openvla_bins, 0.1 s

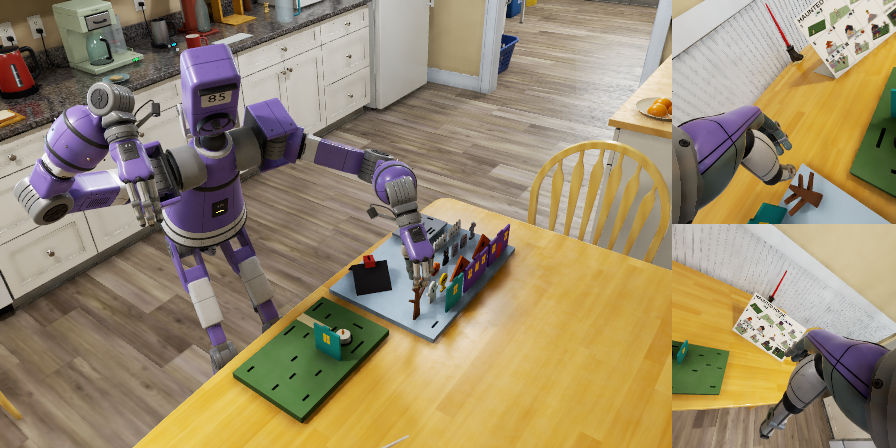R -383 -40 1205, 5 83 56, 43 48 -76, 96, tips 15 -12 123, 21 106 124, 4 106 125, -13 107 122. L 199 139 1466, 8 86 50, -34 -45 83, 22, tips 15 -28 124, 24 -65 125, 7 -65 125, -10 -40 66. Base. Camera 1111, -5 -83 -55

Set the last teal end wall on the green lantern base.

128 128 128 128 128 128 255 128 128 128 128 128 128 128 128 128 128 128 128 140 125 135 127 116 120 58 128 128 128 128 128 128 128 128 128 128 128 128 128 128 128
